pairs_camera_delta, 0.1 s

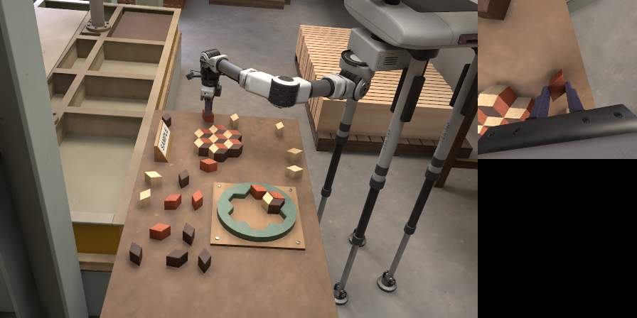R -121 -193 1869, -8 80 59, 15 -58 80, 30. Base. Camera 1020, 9 -80 -59

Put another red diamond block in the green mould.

position x=+8 y=-21 z=-28 rotation rx=+0.0 ry=-0.2 rz=-0.1 grip=-29 | base forward=+0 left=+0 turn_left=+0.0
